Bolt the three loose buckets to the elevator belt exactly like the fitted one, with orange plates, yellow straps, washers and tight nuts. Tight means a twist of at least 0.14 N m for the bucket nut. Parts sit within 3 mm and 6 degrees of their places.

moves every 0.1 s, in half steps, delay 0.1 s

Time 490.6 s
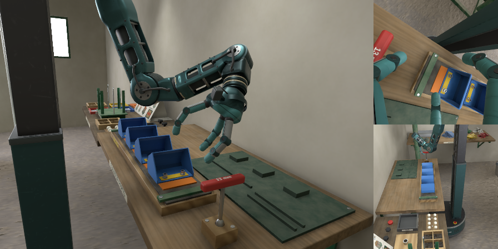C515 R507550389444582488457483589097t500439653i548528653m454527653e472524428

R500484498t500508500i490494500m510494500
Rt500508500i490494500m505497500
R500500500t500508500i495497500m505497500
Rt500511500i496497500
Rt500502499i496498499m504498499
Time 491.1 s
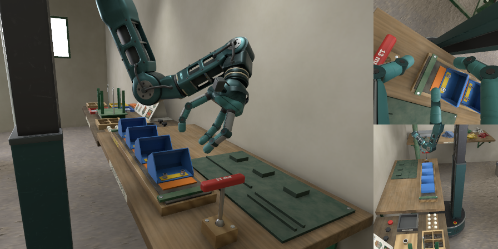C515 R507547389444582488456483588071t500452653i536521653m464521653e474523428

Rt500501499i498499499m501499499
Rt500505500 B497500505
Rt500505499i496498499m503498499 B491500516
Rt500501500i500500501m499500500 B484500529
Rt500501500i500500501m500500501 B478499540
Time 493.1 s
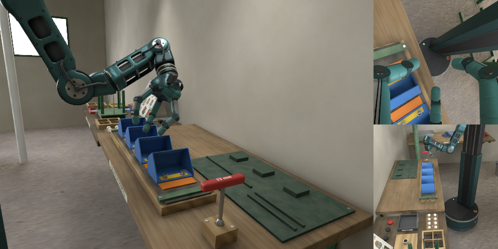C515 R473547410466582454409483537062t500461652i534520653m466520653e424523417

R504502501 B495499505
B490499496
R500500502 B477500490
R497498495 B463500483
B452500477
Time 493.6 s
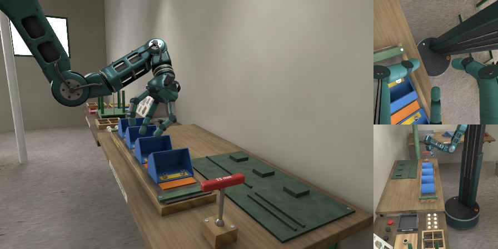C515 R471548402466581453409484538062t500461652i534520653m466520653e420523407

B444501474
B440501471
B439501472
B442502473
B449501475
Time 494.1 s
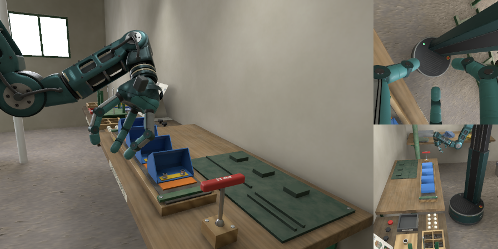C515 R461547365462582457412483545062t500461652i534520653m466520653e412523380

B458501481
B469501486
B482501490
hold
hold
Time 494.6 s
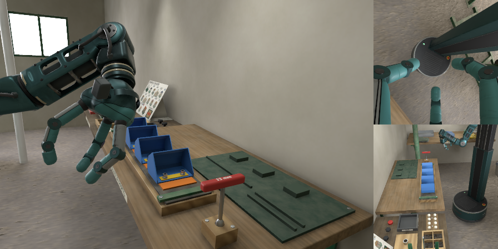C515 R454547344460582460415483550062t500461652i534520653m466520653e405523359

hold
hold
hold
hold
hold
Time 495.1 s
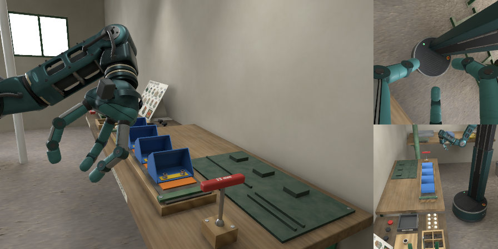C515 R455547345460582459415483550062t500461652i534520653m466520653e405523359

hold
hold
R511498505502498498500
R521494507505496497500
R542490512510492494500
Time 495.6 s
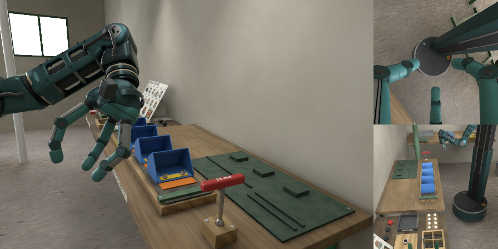C515 R456547346461583459414483549062t500461652i534520653m466520653e406523359

R563490521514488491500
R586486530520486486500
R603486536524482485500
R610486538526480483500
R611490536526480483500
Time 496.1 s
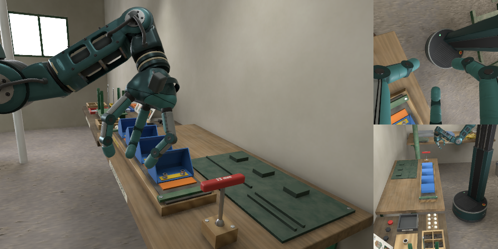C515 R478544354474592470407485534062t500461652i534520653m466520653e417517361

R611494536527480481500
R611498536527480481500
R608506537527480481500
R605516536527480481500
R586530528522484485500
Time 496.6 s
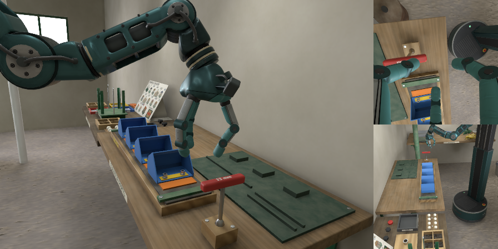C515 R509544364493599490401494514062t500461652i534520653m466520653e432506360

R562540518515490489500
R534538512508494492500
R513528505
R502516500
hold
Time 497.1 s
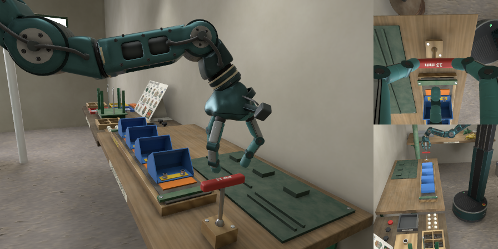C515 R521552368500600499400500507062t500461652i534520653m466520653e438500359

hold
hold
R502512500502498500500
R506526501502496500500
R506540501
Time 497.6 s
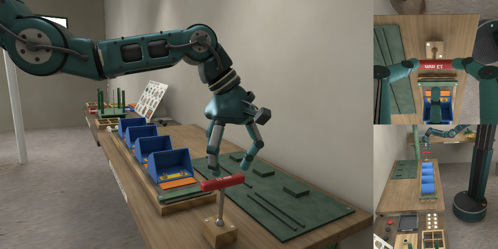C515 R521554368500600500400500506062t500461652i534520653m466520653e438500359

R504546501500498500500
R502542500
R502530500
R500516500
hold
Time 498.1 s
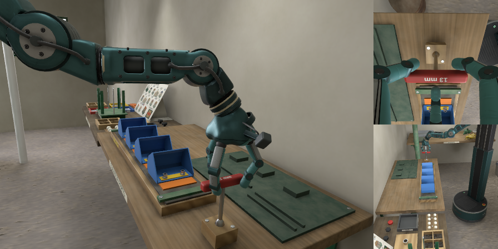C515 R522565368500600500400500505062t500461652i534520653m466520653e440498359

hold
Rt500503500i497498500m503499500
Rt500508500i492495500m507496500
Rt500512500i489493500m511494500
Rt500512500i489493499m511494500
Rt500512500i488493499m511494500
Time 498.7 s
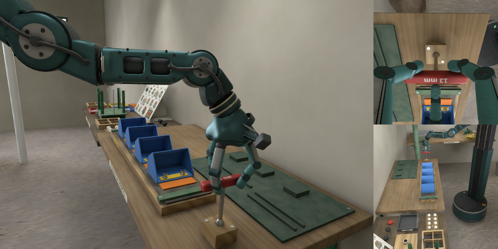C515 R522565368500600500400500505043t500470652i525515653m474515653e439498359

Rt500512500i489494500m511494500
Rt500507500i495497500m506497500
Rt500503498i495497497m506496496
Rt500506495i490494493m513493492
Rt500510494i486492491m517490490
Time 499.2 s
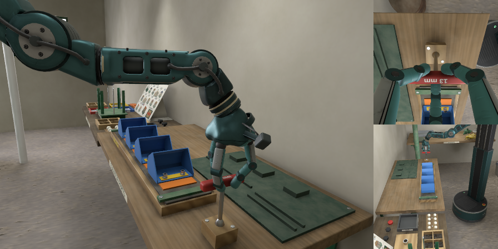C515 R522565368500600500400500505024t500480652i516509652m480512653e439498359

Rt500509495
hold
Rt500506497i490494494
hold
R500498500
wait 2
R500488500
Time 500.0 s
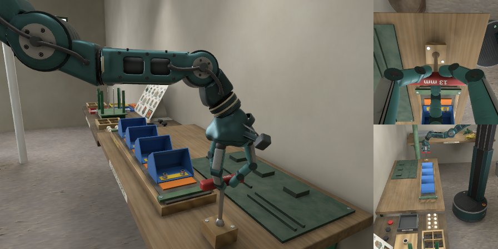C515 R522565368500600500400500505020t500484650i513507650m480512653e439498359

R500474500
R500460500
R498452502
R495446503
R488440509500504500500
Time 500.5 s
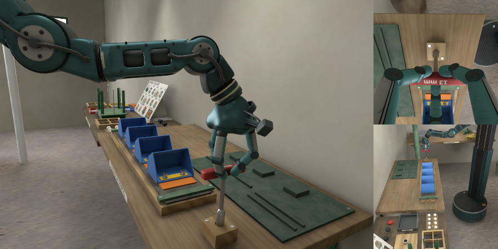C515 R522556368500600500400500505019t500484650i513507650m480512653e439499359

R466432531502510500500
R445426553503516503500
R427430569505520503500
R419440578505524503500
R422456572505522503500
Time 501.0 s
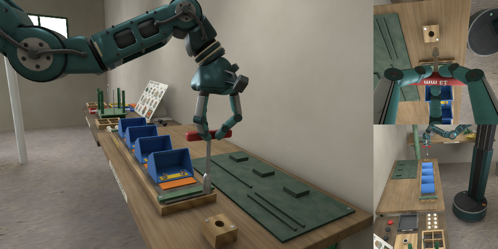C515 R511539378500600503401500515019t500484649i513507650m479512653e433504364

R435468561503520503500
R453480543503514503500
R472488524503508503500
R487494511
hold
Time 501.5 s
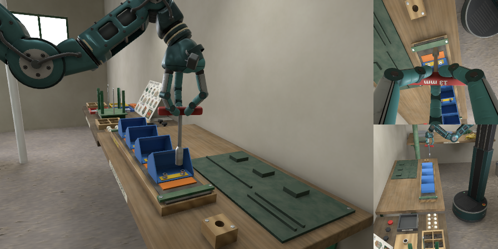C515 R496531393500600507405498530019t500484649i513507650m479512653e427507372

hold
hold
B505500504
B517500516
B529501525
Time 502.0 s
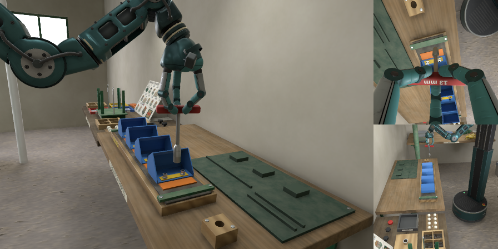C515 R494530399499600508404497527019t500484649i513507650m479512653e427507377

B534500523
B527500514
B513499503
hold
hold
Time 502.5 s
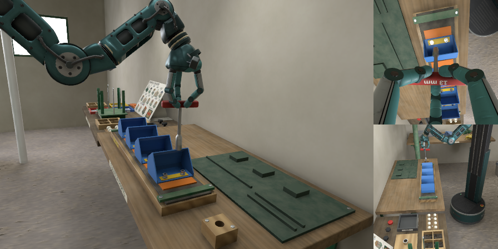C515 R496532420498600505402497522019t500484649i513507650m479512653e429507391

hold
hold
hold
hold
hold
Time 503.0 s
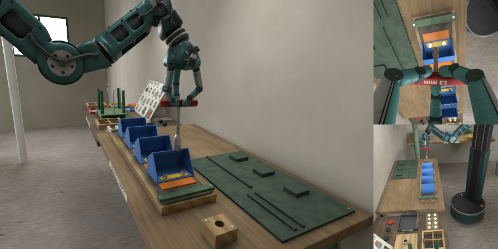C515 R495531417498600507402497522019t500484649i513507650m479512653e429507390

hold
hold
R497508495 B500500500
R497526505
R496548507
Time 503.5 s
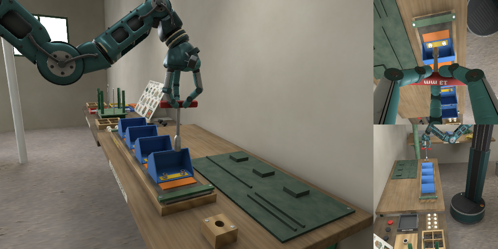C515 R495533416498600507402497522019t500484649i513507650m479512653e429507390

R495560505
R494552499
R497532495
R498512498
hold
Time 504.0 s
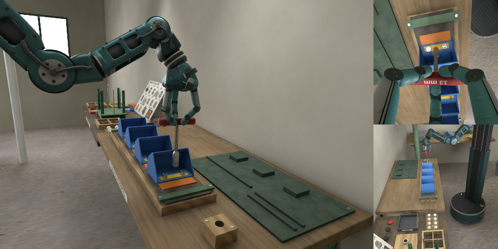C515 R494545417498600507402497522019t500484649i513507650m479512653e424512388

R500500502
hold
R500500500
R507502504
R514506511
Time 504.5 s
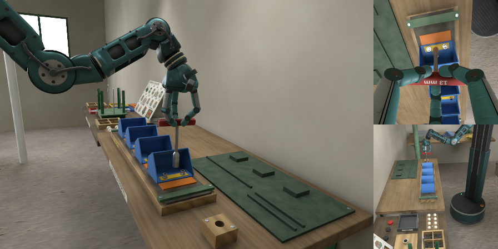C515 R495545418498600507402497522019t500484649i513507650m479512653e424511388

R522512519
R528518523
R519518515
R507512506
R500510500
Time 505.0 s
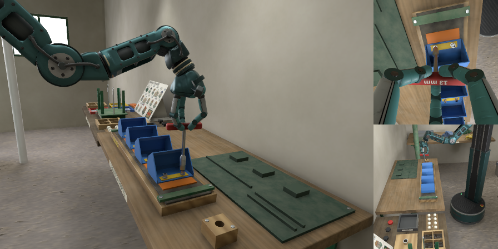C515 R499549422498600507402497522019t500484649i513507650m479512653e428508390

R498510500
R498508500
R500506500
R500504500
hold
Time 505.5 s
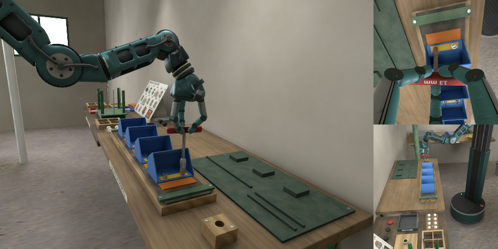C515 R499552422498600507402497522019t500484649i513507650m479512653e427509390

hold
hold
hold
R500502500t500508496i487493492m521488488
R500508500t500512494i483490489m525485485
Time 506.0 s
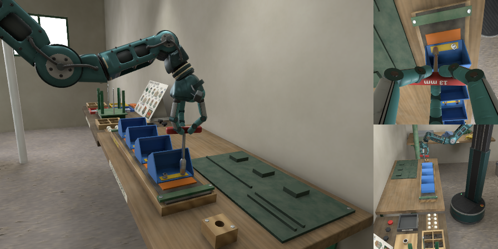C515 R499552422498600507402497522019t500484649i513507650m479512653e427509390

R500508500t500505497i490494494m518490490
Rt500491502i505503501m504498497
Rt500481504i516509504m494504500
Rt500480504i518511504m492505500
Rt500486502i516509502m491505500
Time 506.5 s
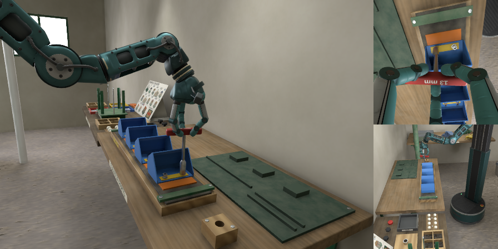C515 R499553422498600507402497522034t500473652i520512651m477513652e427509390

Rt500496500i507504500m496502500
Ri501501500
R500500500500504502500t500498500i502501500m497502500
R504498499499524506500t500492500i507504500m492505500
R508498500499546512500t500490500i508505500m491505500
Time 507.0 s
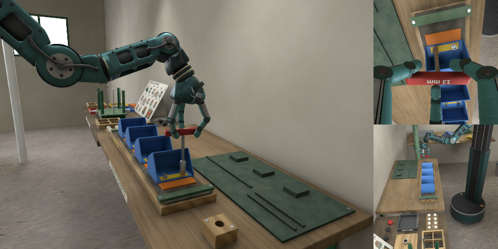C515 R500553421497600507403496525054t500464652i531518652m469518652e427509390

R513500497505554522500t500493500
R516504491513556532500
R517504488516556537500
R507504485525566534500
R491508484534586530500
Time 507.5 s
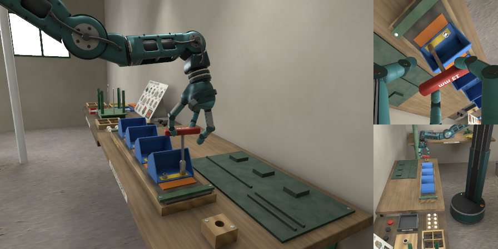C515 R503554420479595522433469567071t500456652i538522652m462522652e441493392

R479512485540602521500
R473510492542608514500
R472508498538610505500
R472506504531610497500
R475506511522610495500
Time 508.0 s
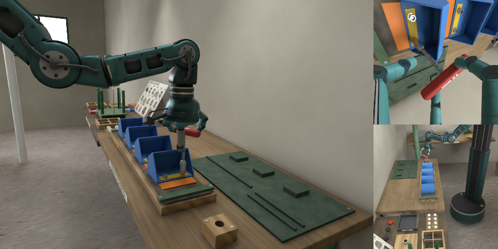C515 R498556419513576563515435575072t500456652i538522652m461522652e433508378

R478504515511608496500
R483500519504606499500m501499500
R487500520500606500500
R493500523500608500500
R497500524500610502500
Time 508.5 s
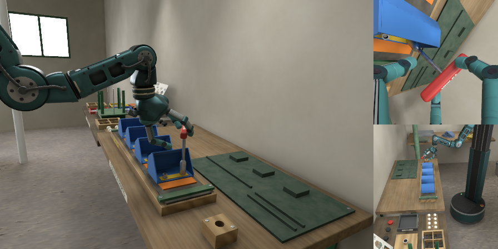C515 R494556423568571518569430518072t500456652i538522652m462522652e413520383

R501498525501610506500
R507496524505612515500
R511494523513614525500
R516490520522612530500
R518490512532608530500
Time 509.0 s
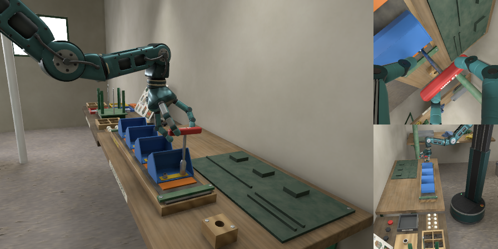C515 R495555428547580463562441449072t500456652i538522652m462522652e424506399

R519490504542606524500
R516490500535586516500
R498500498503508503500
R483508494474430488500
R473514492462394477500
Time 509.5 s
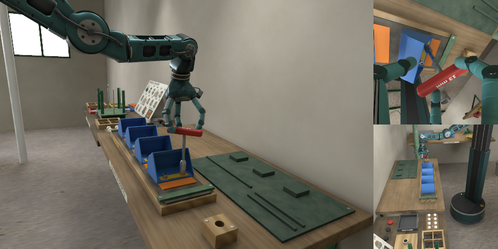C515 R497554428521590461540456420072t500456652i538522652m462522652e436493401

R476512488465390472500
R482506480476392470500
R488498473485392474500
R496486470494392482500
R502476472498392491500
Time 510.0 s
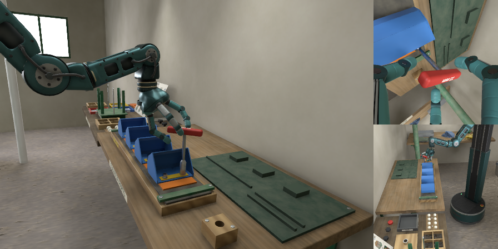C515 R494555425568573489572431487071t500456652i538522652m462522652e418514392

R507476477499392496500
R511482480498392498500
R514488483498392500500
R518494486498392502500
R522496486493390505500
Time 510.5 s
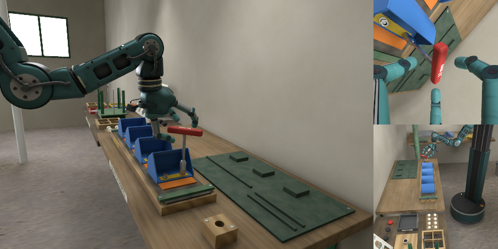C515 R496550421547571552548430553071t500456652i538522652m462522652e417519378

R525496491482386506500
R527492498470386504500
R525490506460388497500
R520500511456390488500
R515524516456392478500
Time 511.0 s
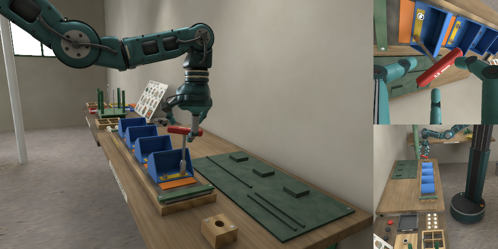C515 R501548419484586549473449581071t500456652i538522652m462522652e442498383

R506536510473432484500
R492528498505518503500
R482518488531584515500
R479514485542608516500
R474512490543612510500
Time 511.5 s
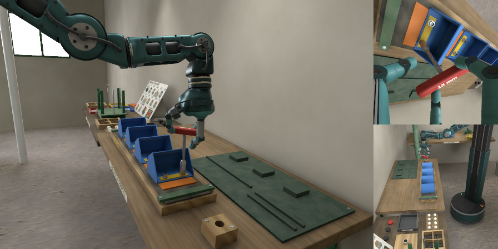C515 R500555419490584553482446582071t500456652i538522652m462522652e440499383

R471508502537612500500
R469506509526612496500
R472504516513610495500m499500500
R480502518507608497500
R487502520502608498500
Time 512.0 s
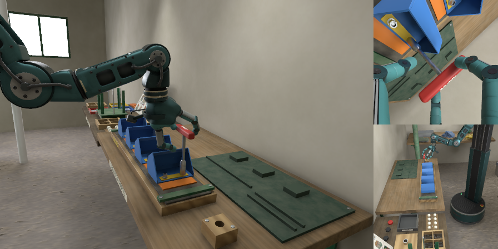C515 R495556421547571552547430553072t500456652i538522652m462522652e419518377

R491502521502608500500
R497500522502608502500
R499498524501610504500
R502496525503610513500
R509494525507612522500
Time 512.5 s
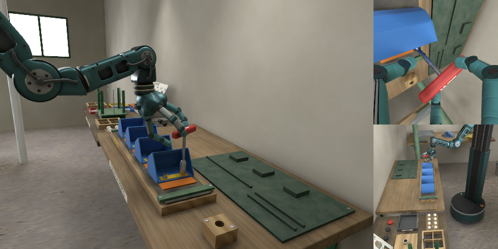C515 R494556425568573488571431487072t500456652i538522652m461522652e415517389

R515490522518614529500
R519490517528612531500
R521490507539610527500
R520488503545604520500
R512492501532570511500
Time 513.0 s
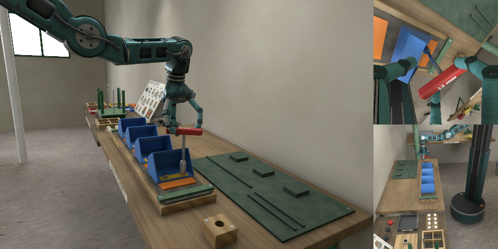C515 R498554430515592462530460413072t500456652i538522652m461523652e437492401

R504498499514528503500
R498502500
hold
hold
hold
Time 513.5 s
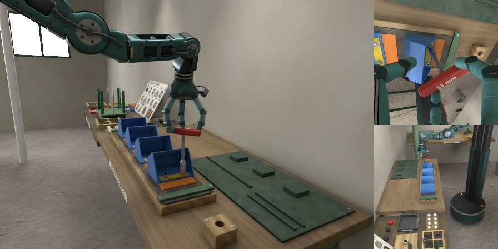C515 R498553430504595470511470405072t500456652i538522652m461523652e440490398

R491506496481456494500
R479510493462410485500
R473510492458390478500
R476510488463390473500
R482506481474392471500
